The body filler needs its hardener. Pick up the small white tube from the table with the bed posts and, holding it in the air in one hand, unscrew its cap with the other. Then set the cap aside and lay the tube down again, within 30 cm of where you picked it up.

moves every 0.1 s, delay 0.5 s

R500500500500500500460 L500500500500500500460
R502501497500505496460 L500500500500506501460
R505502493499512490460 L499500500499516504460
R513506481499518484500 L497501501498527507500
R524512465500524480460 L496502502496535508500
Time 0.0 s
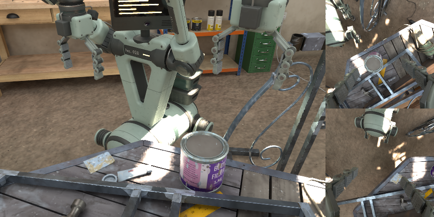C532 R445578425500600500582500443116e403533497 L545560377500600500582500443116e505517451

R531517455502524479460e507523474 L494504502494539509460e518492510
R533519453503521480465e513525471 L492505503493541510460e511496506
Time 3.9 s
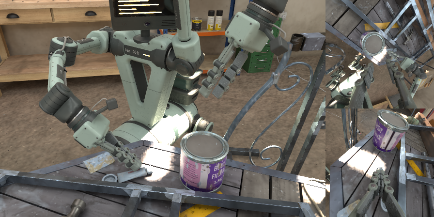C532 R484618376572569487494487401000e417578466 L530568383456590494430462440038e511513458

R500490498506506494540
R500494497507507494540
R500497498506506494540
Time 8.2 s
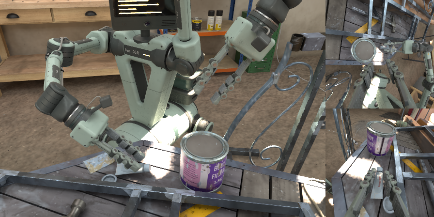C532 R484613375577561485481499402026e415578467 L527571384445583491416445503038e513512459

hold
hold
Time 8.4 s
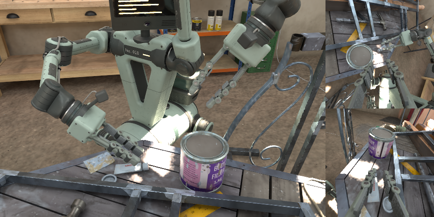C532 R483609376581557485482499402017e413578467 L525573385440580490423446533038e512512459

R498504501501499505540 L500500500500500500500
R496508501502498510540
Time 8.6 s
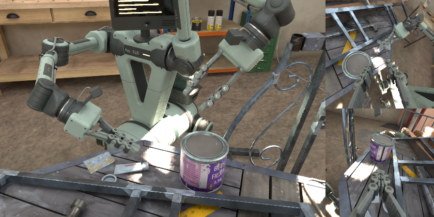C532 R483606378585551486484499401000e410579468 L522576386435576489435453560038e511512459

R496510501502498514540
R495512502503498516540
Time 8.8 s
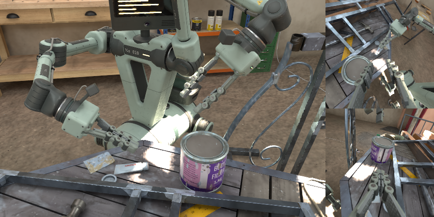C532 R482605378586550486485498401000e407580469 L520577386434574489440457568038e510512459

R495510502503498514540
R497508501502499511530
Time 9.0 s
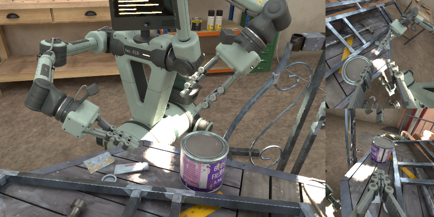C532 R482606378585550487485498401000e408580469 L521577386434575489440457568038e510512459

R498504500501499506500
hold
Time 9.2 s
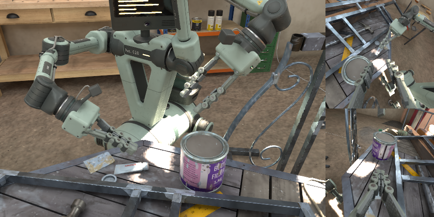C532 R481608379581558489487499401001e410578468 L520577387434574489440457568038e510512459

hold
hold
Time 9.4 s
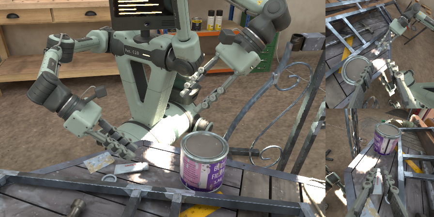C532 R480610379573568492489500401024e415575467 L520577387434574489440457568038e510512459

R502507500
R504514500
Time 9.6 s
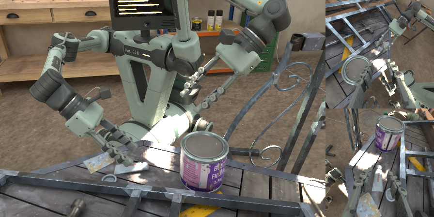C532 R479612379568573493490500401048e419574466 L520577386434575489440457568038e510512459

R505516499499500500500
R504514499
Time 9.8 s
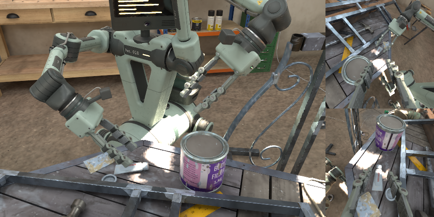C532 R479612379568573494490500400048e420574466 L521577386434575489440457568038e510512459

R502512500
R501510500
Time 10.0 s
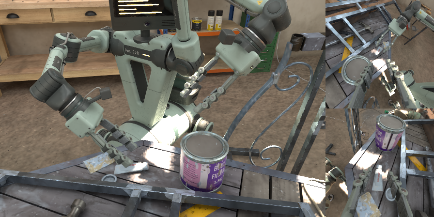C532 R479612379568573493490500400048e420574466 L521577387434574489440457568038e510512459

R500506500
hold
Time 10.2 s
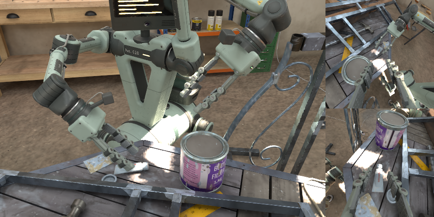C532 R480616379568573493490500400048e420575466 L521577386434574489440457568038e510512459

hold
R500500500500500500460
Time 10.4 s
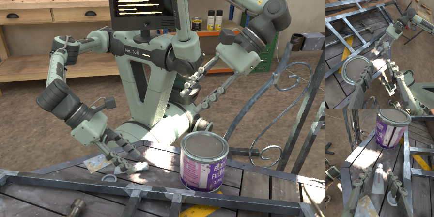C532 R481619379568573493490499400048e419577466 L521577387434574489440457568038e510512459

R500500500500500500460
R500500500500500500460
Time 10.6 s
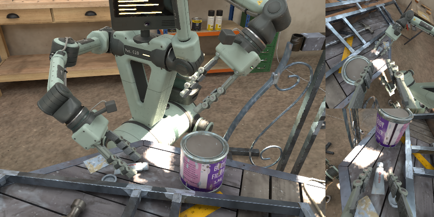C532 R481621379568573493490500400048e419578466 L520577386434574489440457568038e510512459

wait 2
R500500499500500500462
hold
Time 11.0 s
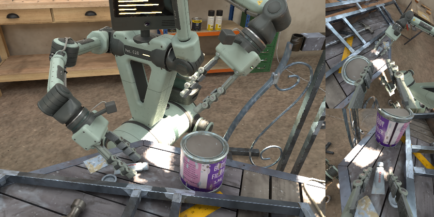C532 R481621379568573493490500400048e418578466 L521577386434574489440457568038e510512459

hold
hold
